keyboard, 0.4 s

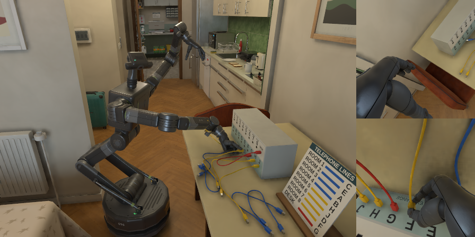R 333 711 1160, 83 3 -56, -4 100 0, 0, tips 16 36 124, 17 56 125, 6 45 63, -10 43 56, -22 41 51. L 108 291 1681, 0 100 0, -96 0 27, 96, tips 15 12 123, 21 -106 124, 4 -106 125, -13 -107 122, -28 -104 102. Base. Camera 1557, -1 40 92, 100 2 0

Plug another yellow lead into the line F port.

R> d7 f1 i2 q1
